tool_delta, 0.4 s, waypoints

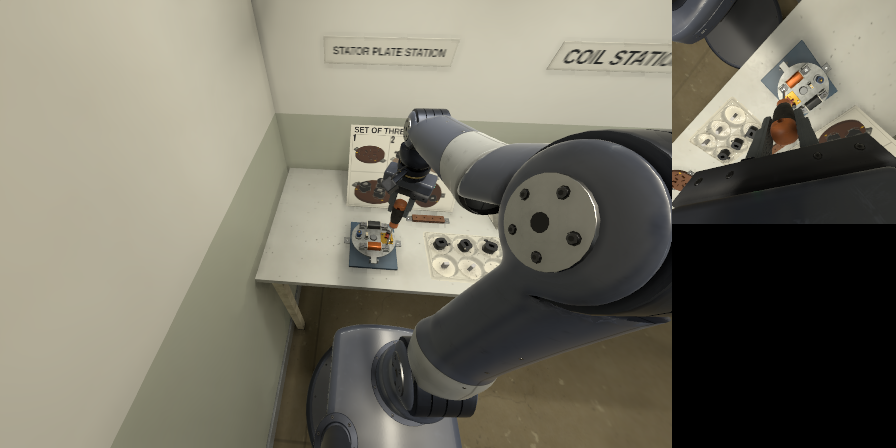R 166 447 390, -1 100 -1, -87 0 49, 31. Base. Head 6 53. Camera 1531, 0 79 61, 100 0 0

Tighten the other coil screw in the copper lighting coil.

R499500506500500512469 B500500500 E500500
